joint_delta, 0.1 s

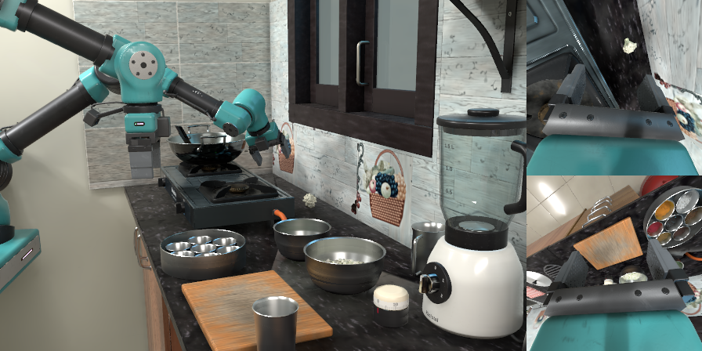R joints -7 19 103 -23 63 19, 562 -307 277, 0 0 -100, 0 100 0, 94. L joints -4 50 72 -60 49 -68, 849 322 183, 39 36 -84, 90 -32 28, 82. Camera 725 -1323 465, 6 98 -20, 100 -6 -2

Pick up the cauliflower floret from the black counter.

L525530468471423351500
